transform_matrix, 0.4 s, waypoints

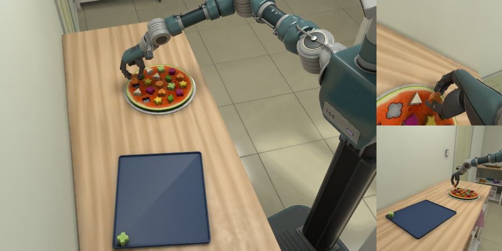R 454 -658 81, 0 0 -100, 83 -56 0, 20, tips 15 29 124, 24 64 125, 7 65 125, -10 43 56, -22 42 51. Base. Camera 803 465 1067, -31 -60 -74, -89 46 0
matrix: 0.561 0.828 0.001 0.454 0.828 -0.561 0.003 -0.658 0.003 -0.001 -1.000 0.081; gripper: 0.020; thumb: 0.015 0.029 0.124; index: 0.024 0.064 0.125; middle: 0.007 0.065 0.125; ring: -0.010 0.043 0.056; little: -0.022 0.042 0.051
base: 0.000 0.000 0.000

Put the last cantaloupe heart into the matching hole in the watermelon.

matrix: 0.562 0.827 0.000 0.451 0.827 -0.562 0.000 -0.667 0.000 0.000 -1.000 0.071; gripper: 0.006; thumb: 0.016 0.039 0.122; index: 0.023 0.059 0.123; middle: 0.006 0.060 0.123; ring: -0.010 0.043 0.055; little: -0.021 0.041 0.051
